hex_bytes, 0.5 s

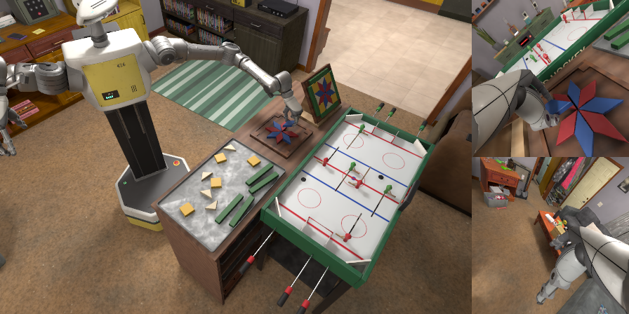R -732 691 651, 0 100 0, 5 0 -100, 104, tips 9 -10 133, 25 112 135, 7 113 135, -11 113 131. L 293 1049 1105, -1 100 1, -68 -2 73, 18, tips 15 -26 134, 17 -73 135, 7 -48 70, -11 -46 62. Base. Camera 1129, 0 77 64, 100 0 0

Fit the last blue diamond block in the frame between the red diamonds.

8057FF7FF8008008000008008008008008008008008008008008008006E87C691384B81180BF8A800800800800800800800800800800800800800800800
